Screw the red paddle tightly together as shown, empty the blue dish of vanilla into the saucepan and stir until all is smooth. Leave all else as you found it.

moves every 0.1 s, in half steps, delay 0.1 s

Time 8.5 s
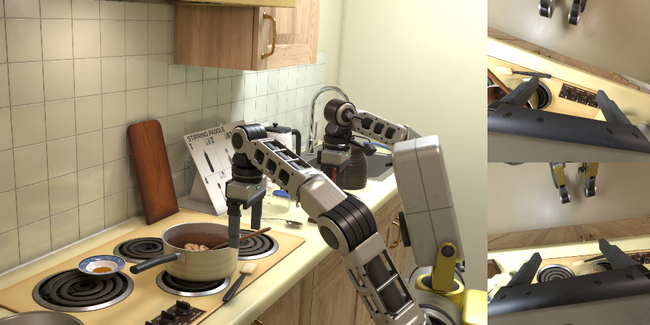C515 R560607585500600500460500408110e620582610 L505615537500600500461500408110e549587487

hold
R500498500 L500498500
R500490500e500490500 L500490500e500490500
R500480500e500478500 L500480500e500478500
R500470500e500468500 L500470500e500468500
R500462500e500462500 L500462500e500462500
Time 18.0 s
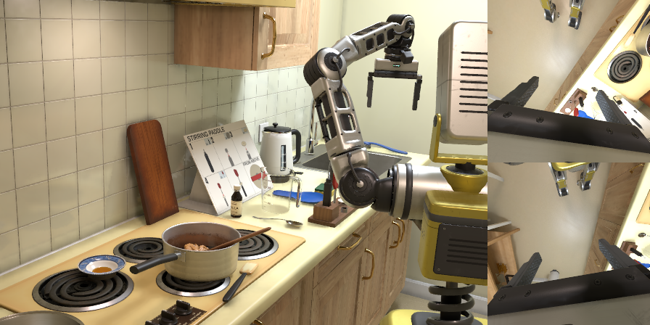C515 R663548615500600500401500514110e703523566 L599556636500600500401500513110e546528592

B520501575
B521502578
B521502581
L498500499 B522502583
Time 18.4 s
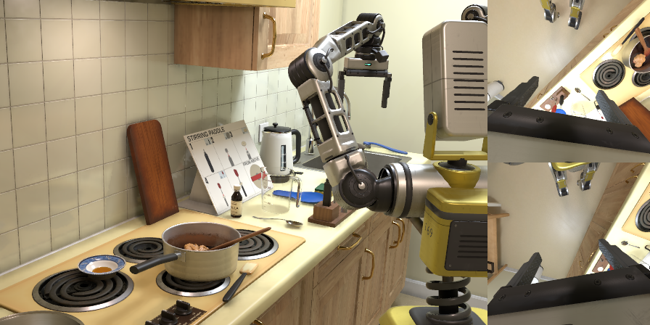C515 R645548631500600500400500491110e695523593 L578556637500600500400500491110e536528582

B522502584
B522502584
B522501584
B522501583
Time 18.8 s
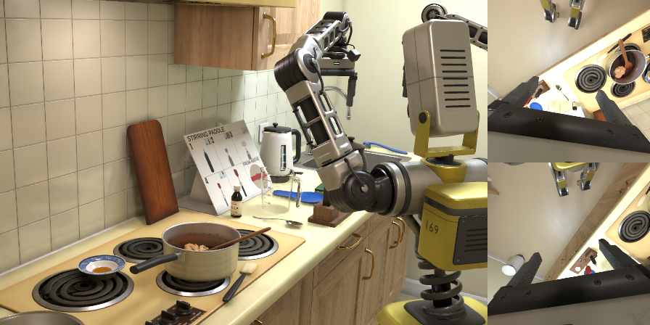C515 R621548643500600500406500466110e679523619 L555556632500600500406500466110e529528569

R500500500 B522501582
B522502580
B521502577
B519502573
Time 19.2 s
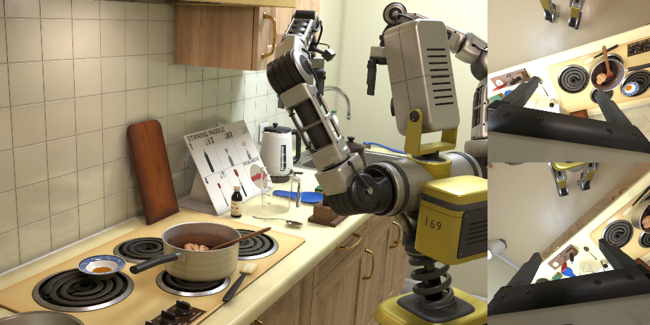C515 R596548650500600500417500444110e658523640 L535556623500600500417500444110e524528555

B518501569
B517501564
B516501559
B514501554
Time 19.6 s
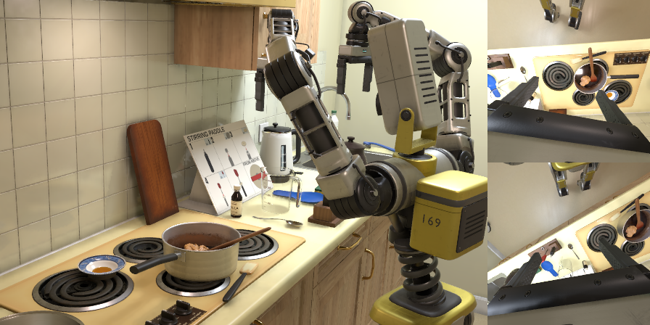C515 R575548650500600500430500428110e638523652 L520556611500600500430500428110e524528543

L500500500 B512500548
B511500541
B509500533
R501500503 L501500503 B507500526
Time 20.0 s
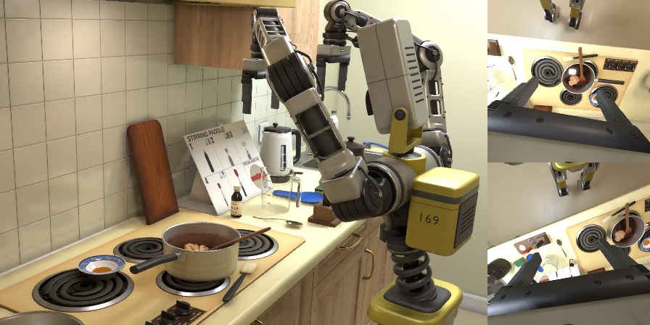C515 R561548647500600500441500420110e624523658 L512556602500600500441500420110e525528535

B505500519
B503500512
hold
hold
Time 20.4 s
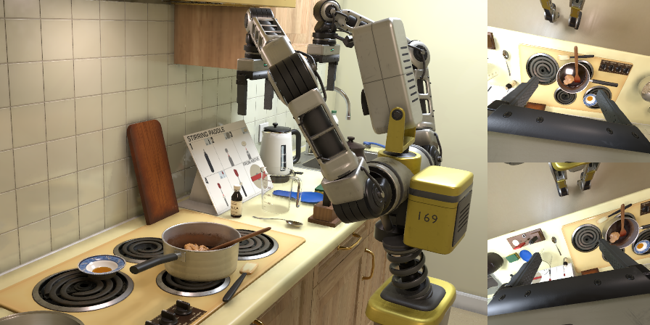C515 R556548646500600500445500417110e620523660 L509556598500600500445500417110e525528533

R502502501
R504510506496506500500e505508519
R509520514490516503460e514520542
R519540529483530506460e530538572
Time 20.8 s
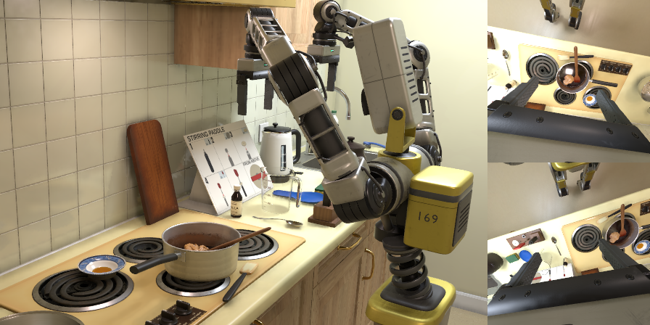C515 R557549647499600498442498419110e622525664 L509556598500600500445500417110e525528533

R527556541474546507460e546560595
R534570550467558508471e558586609
R538580558463568507500e571606603
R539582560462574504500e581616585
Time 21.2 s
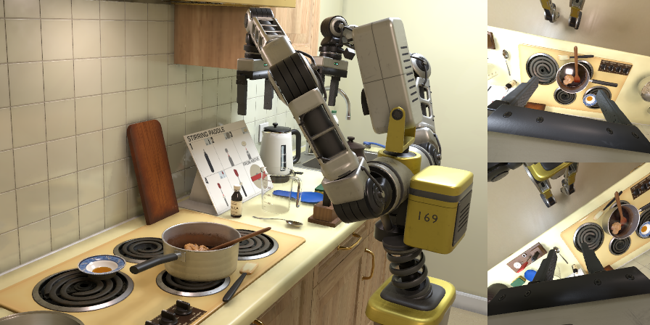C515 R563562656490597480418480447042e634542686 L509556598500600500445500417110e525528533

R537580559461578502500e584622565
R536580561461580500500e586624544
R535580563462580498500e582626526
R535578563465582497500e578626509
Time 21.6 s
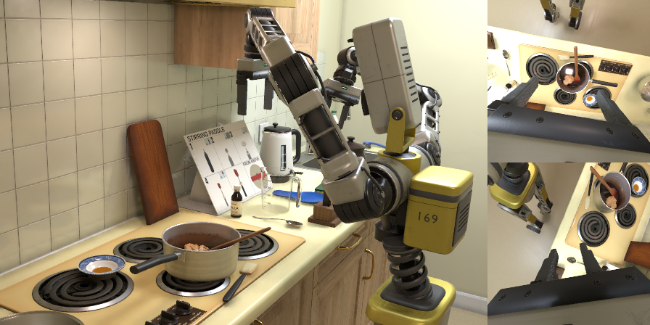C515 R571580669471588464404472508042e652569696 L509556598500600500445500417110e525528533

R535576563467582496500
R537576566470584495500
R536578568472584494500
R537580570475584492500
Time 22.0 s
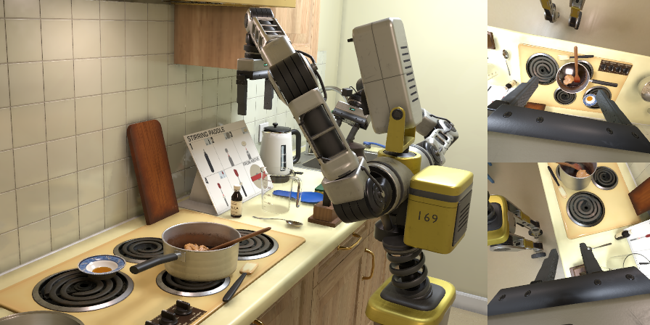C515 R578597684451581467428484568042e667594692 L509556598500600500445500417110e525528533

R539580571477584493500e544594453
R540582574481584493500e537588448
R542584574486584492500
R544586575490580494500
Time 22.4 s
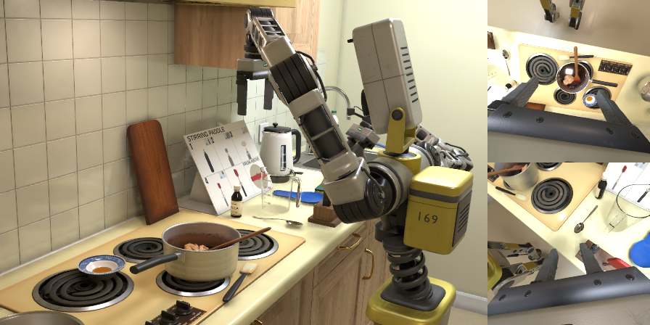C515 R586615699440580489482500598042e676612681 L509556598500600500445500417110e525527533

R545586578496576494500e533544444
R545584578500570494500e525534452
R539582571504562495500e518524460
R525572557503544497500e513516473
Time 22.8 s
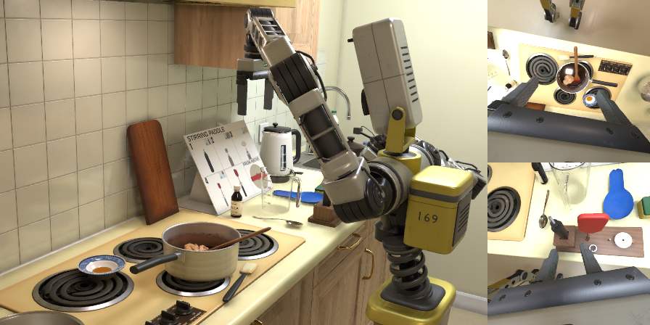C515 R596633716446582519537503593042e682620670 L509556598500600500445500417110e525528533

R512560541503528497500e504508489
R502540527503516499500
R500524515503508499500
R501512509503504499500
